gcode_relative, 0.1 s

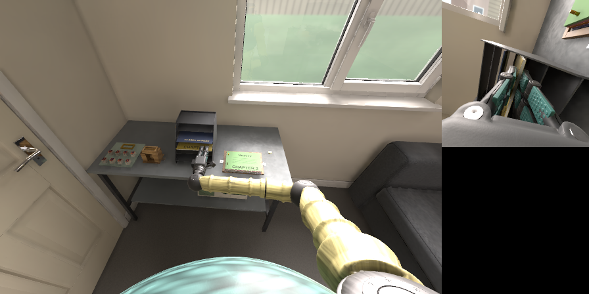R 862 -60 108, 96 -28 -1, 0 1 -100, 10. Base. Head -11 43. Camera 132 -16 807, 72 -14 -68, -19 -98 0

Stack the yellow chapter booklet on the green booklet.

G91 G1 X0.0 Y0.0 Z0.0 A0.0 B0.0 C0.0 S0.0
